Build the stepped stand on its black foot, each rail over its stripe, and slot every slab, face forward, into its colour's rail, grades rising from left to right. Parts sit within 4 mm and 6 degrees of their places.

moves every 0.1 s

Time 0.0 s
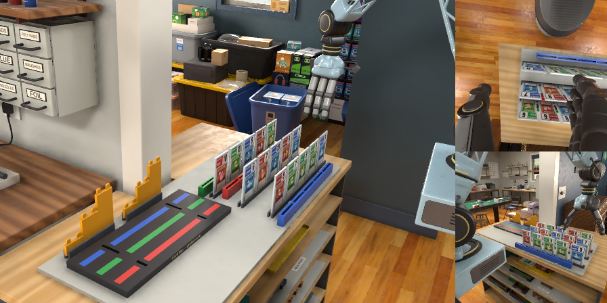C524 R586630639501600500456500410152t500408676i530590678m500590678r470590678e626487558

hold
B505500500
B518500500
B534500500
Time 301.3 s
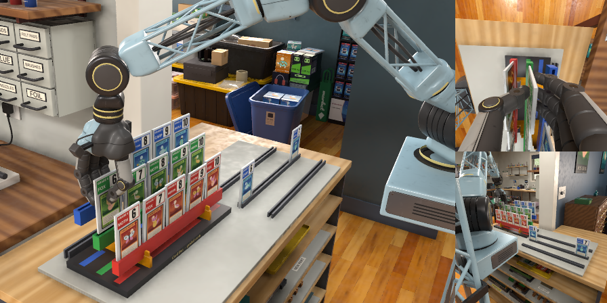C524 R437636475494600505414492550000t500488675i530510678m500510678r470510678e547522489

R500505501
R501505500
R501505500
R500505500
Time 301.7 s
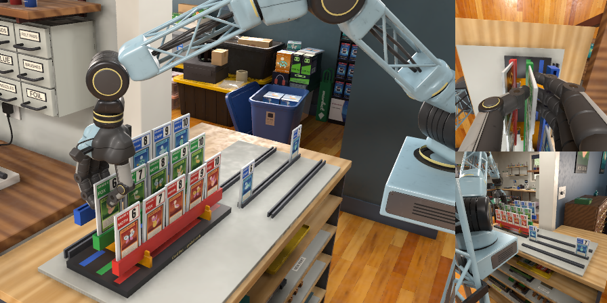C524 R437638475494600505414492550000t500488675i530510678m500510678r470510678e547523489

R500505501
R500505501
R500505500
R500505500
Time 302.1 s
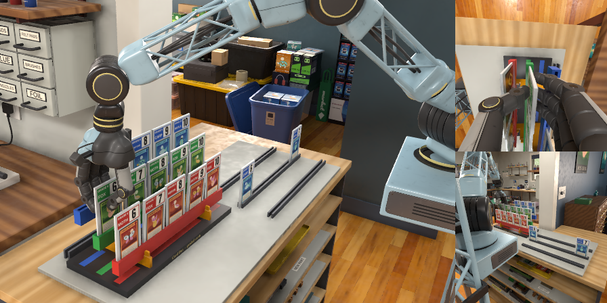C524 R437640475494600505414492550000t500488675i530510678m500510678r470510678e546524489

R500504500
hold
hold
hold
Rt500514494i500491497m500492497r500491497
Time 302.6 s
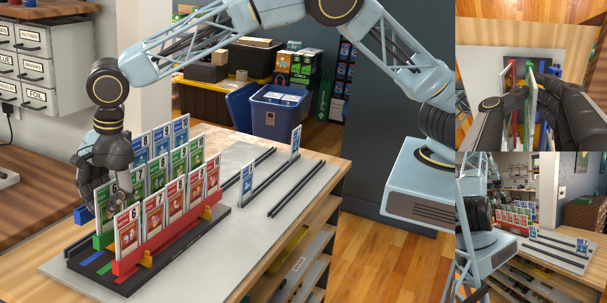C524 R437641475494600505414492550000t500488675i530510678m500510678r470510678e546524489

Rt500499500i500499500m500499500r500499500
Ri500501500m500501500r500501500
hold
Rt500500499i500501499m500501499r500501499
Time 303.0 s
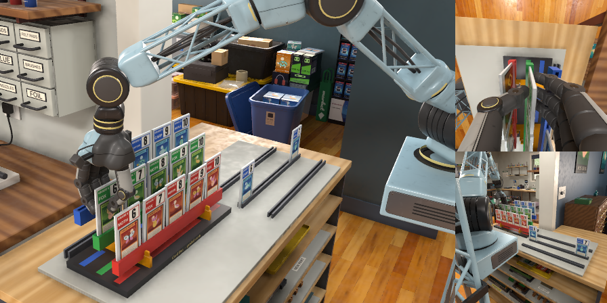C524 R437641475494600505414492550003t500485676i530512678m500512678r470512678e546524489

Ri500501500m500501500
Rt500496500i500505500m500505500r500505500
Rt500494500i500506500m500506500r500506500
Ri500504500m500504500
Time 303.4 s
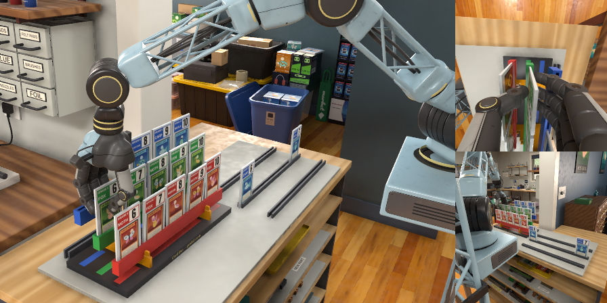C524 R437642475494600505414492550010t500482676i530516678m500516678r470516678e546524489

Rt500498500r500502500
hold
hold
hold
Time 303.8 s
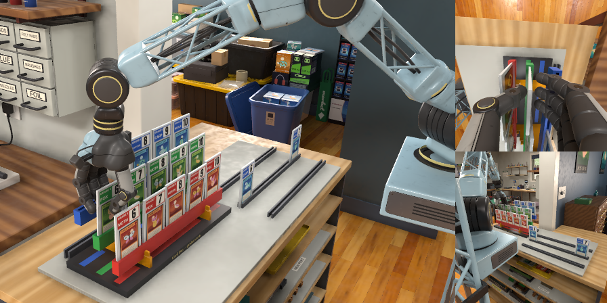C524 R437641475494600505414492550014t500480675i530517678m500517678r470518678e546524489

hold
hold
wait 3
R500500501
R499500502
